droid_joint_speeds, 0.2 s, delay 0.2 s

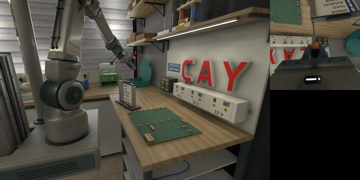R joints -47 12 13 112 -60 35 86, 430 408 1201, 67 21 -72, -30 95 0, 27. Torso joints 607. Base. Camera 193 -513 1285, 25 93 -25, 96 -27 -2

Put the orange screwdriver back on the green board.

[0.06, -0.08, 0.04, -0.04, 0.18, -0.02, -0.27, 0.84, 0.000, 0.000, 0.000, 0.00]
